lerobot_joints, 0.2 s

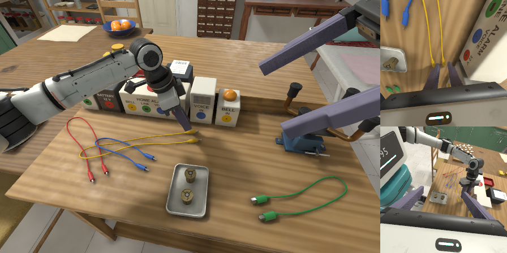R joints 73 45 -36 110 -61 88 -27, 381 -74 330, -8 77 -63, 99 12 2, 128. L joints 69 32 -67 84 78 -81 -20, 557 101 54, 13 -32 -94, 93 38 0, 27. Torso joints 318. Base. Head 10 47. Camera 148 14 487, 67 12 -73, 18 -98 0
{"right_j1.pos": 72.6, "right_j2.pos": 45.0, "right_j3.pos": -36.3, "right_j4.pos": 109.7, "right_j5.pos": -61.1, "right_j6.pos": 88.2, "right_j7.pos": -27.5, "right_grip.pos": 100, "left_j1.pos": 69.4, "left_j2.pos": 31.7, "left_j3.pos": -66.8, "left_j4.pos": 84.3, "left_j5.pos": 78.0, "left_j6.pos": -80.8, "left_j7.pos": -20.4, "left_grip.pos": 21, "t1.pos": 318.1, "forward.pos": 0.0, "left.pos": 0.0, "turn_left.pos": 0.0, "pan.pos": 10.1, "tilt.pos": 47.1}

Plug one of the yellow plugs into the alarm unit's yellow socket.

{"right_j1.pos": 72.6, "right_j2.pos": 45.0, "right_j3.pos": -36.3, "right_j4.pos": 109.7, "right_j5.pos": -61.1, "right_j6.pos": 88.2, "right_j7.pos": -27.5, "right_grip.pos": 100, "left_j1.pos": 68.1, "left_j2.pos": 30.4, "left_j3.pos": -67.5, "left_j4.pos": 82.3, "left_j5.pos": 77.3, "left_j6.pos": -79.3, "left_j7.pos": -22.8, "left_grip.pos": 21, "t1.pos": 318.1, "forward.pos": 0.0, "left.pos": 0.0, "turn_left.pos": 0.0, "pan.pos": 10.2, "tilt.pos": 47.1}
